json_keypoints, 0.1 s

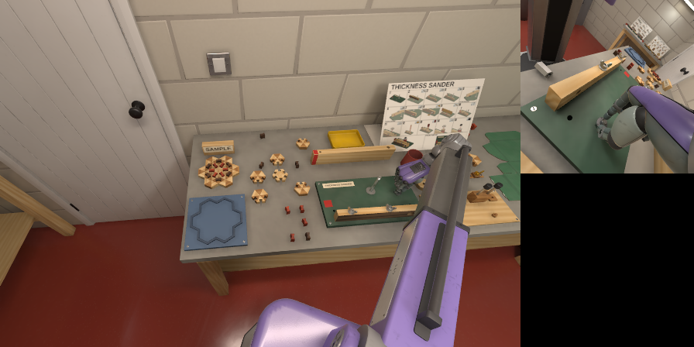R 697 -151 45, 0 0 -100, -56 83 0, 0, tips 17 38 122, 15 67 123, 7 32 71, -8 29 65, -17 31 56. Base. Camera 27 195 831, 57 20 -80, 33 -94 0
{"arm": {"points": [697.5, -150.7, 165.2, 703.0, -159.0, 45.2, 691.8, -142.5, 45.2], "thumb": [16.6, 37.5, 121.6], "index": [15.2, 67.2, 122.8], "middle": [7.1, 32.3, 71.2], "ring": [-7.7, 28.8, 65.1], "little": [-16.9, 31.3, 56.1]}, "base": [0.0, 0.0, 0.000]}

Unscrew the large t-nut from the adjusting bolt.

{"arm": {"points": [697.5, -150.7, 165.3, 706.1, -163.7, 45.3, 688.6, -137.9, 45.3], "thumb": [15.6, 27.5, 121.6], "index": [14.6, 72.2, 123.5], "middle": [7.1, 33.9, 77.5], "ring": [-8.8, 29.8, 71.3], "little": [-17.9, 31.4, 64.4]}, "base": [-0.1, 0.0, 0.000]}
